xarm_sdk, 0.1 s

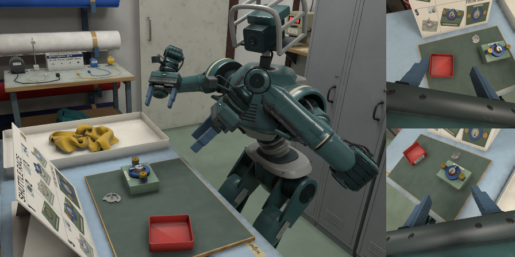R 377 -141 249, 50 49 -71, 66 -75 -5, 78. L 449 268 291, 60 -29 -75, -50 -86 -7, 79. Base. Camera 848 957 659, -45 -80 -39, -88 48 3
right.set_servo_cartesian([377.1, -140.6, 249.0, -175.8, -44.7, 38.4])
right.set_gripper_position(600)
left.set_servo_cartesian([449.5, 268.3, 290.5, -174.6, -41.5, -33.7])
left.set_gripper_position(614)
base.move(0.0, 0.0, 0.0)

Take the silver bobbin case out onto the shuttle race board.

right.set_servo_cartesian([413.3, -107.0, 224.9, -175.4, -38.7, 33.6])
right.set_gripper_position(360)
left.set_servo_cartesian([476.3, 281.9, 249.6, -180.1, -34.0, -17.8])
left.set_gripper_position(305)
